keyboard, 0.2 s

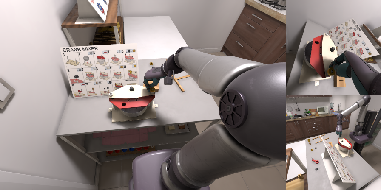R 44 475 416, 0 100 0, -92 0 40, 0, tips 16 67 113, 23 55 127, 6 55 125, -9 40 60, -21 40 55. Base. Camera 633, 0 78 62, 100 0 0

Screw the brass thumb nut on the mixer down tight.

> index 0 -2 -1 ring 0 1 -1 little 0 1 -1
